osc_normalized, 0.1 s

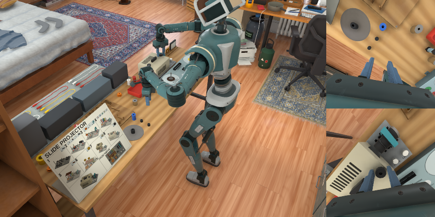R 525 -147 121, 0 -1 -100, -52 -86 1, 36. L 274 396 150, -1 -1 -100, 38 -92 0, 37. Base. Camera -457 1410 1201, 39 -63 -67, -85 -52 -1

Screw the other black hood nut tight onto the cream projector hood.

[0.000, 0.000, 0.000, 0.001, 0.000, 0.306, 0.35, 0.000, 0.000, 0.000, 0.000, 0.000, 0.000, 0.32, 0.000, 0.000, 0.000]
